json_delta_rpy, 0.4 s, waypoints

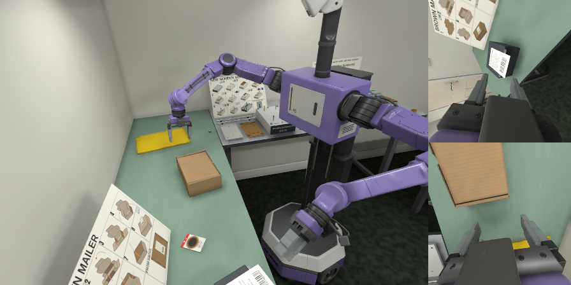R 621 -340 958, 11 6 -99, 99 -11 11, 90. L 585 418 942, 82 5 -57, -57 -3 -82, 50. Base. Camera 902 715 1555, -35 -78 -51, -89 45 -7

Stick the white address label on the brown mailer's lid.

{"right": {"position": {"x": -0.1, "y": 0.2, "z": 0.1}}, "left": {"position": {"x": 62.0, "y": -1.1, "z": -52.4}}}
